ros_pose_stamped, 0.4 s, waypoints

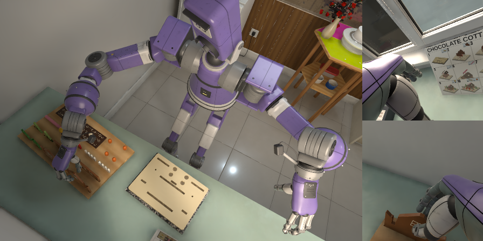R 628 -272 112, 3 24 -97, 99 -13 0, 22, tips 15 28 125, 23 66 125, 6 65 125, -10 40 67. L 463 399 397, 0 0 -100, -86 -50 0, 96, tips 15 12 123, 21 -106 124, 4 -106 125, -13 -107 122. Base. Camera 802 145 1057, -55 -16 -82, -47 87 14
right_pose: {position: {x: 0.6282, y: -0.2720, z: 0.1124}, orientation: {x: -0.748, y: -0.653, z: -0.091, w: 0.083}}
right_gripper: {position: 0.0220}
right_thumb: {thumb_x: 0.0152, thumb_y: 0.0284, thumb_z: 0.1247}
right_index: {index_x: 0.0234, index_y: 0.0655, index_z: 0.1249}
right_middle: {middle_x: 0.0061, middle_y: 0.0651, middle_z: 0.1249}
right_ring: {ring_x: -0.0101, ring_y: 0.0403, ring_z: 0.0666}
left_pose: {position: {x: 0.4631, y: 0.3993, z: 0.3966}, orientation: {x: 0.867, y: -0.499, z: 0.001, w: 0.001}}
left_gripper: {position: 0.0960}
left_thumb: {thumb_x: 0.0151, thumb_y: 0.0120, thumb_z: 0.1231}
left_index: {index_x: 0.0211, index_y: -0.1057, index_z: 0.1242}
left_middle: {middle_x: 0.0040, middle_y: -0.1062, middle_z: 0.1253}
left_ring: {ring_x: -0.0125, ring_y: -0.1069, ring_z: 0.1215}
base: {forward: 0.0000, left: 0.0000, turn_left: 0.000}

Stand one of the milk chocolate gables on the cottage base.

right_pose: {position: {x: 0.6281, y: -0.2721, z: 0.1067}, orientation: {x: -0.748, y: -0.653, z: -0.091, w: 0.082}}
right_gripper: {position: 0.0137}
right_thumb: {thumb_x: 0.0152, thumb_y: 0.0344, thumb_z: 0.1237}
right_index: {index_x: 0.0235, index_y: 0.0625, index_z: 0.1249}
right_middle: {middle_x: 0.0061, middle_y: 0.0611, middle_z: 0.1249}
right_ring: {ring_x: -0.0101, ring_y: 0.0403, ring_z: 0.0667}
left_pose: {position: {x: 0.4631, y: 0.3993, z: 0.3967}, orientation: {x: 0.867, y: -0.499, z: 0.002, w: 0.001}}
